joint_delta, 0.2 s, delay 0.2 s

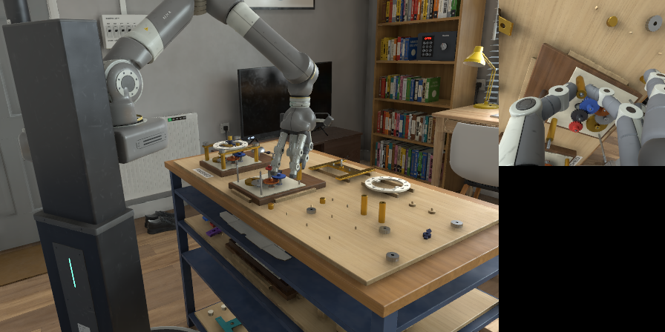R joints 9 49 -52 109 32 58 84, 386 -389 103, -6 1 -100, -99 9 6, 9, tips 0 -18 175, 30 99 175, 0 14 177, -30 99 175. Torso joints 835. Base. Camera -692 -810 461, 84 46 -30, 47 -88 -5

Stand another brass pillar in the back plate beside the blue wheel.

R505510509501515487497491t500513495i500500500m500480491r500500500 B500500500
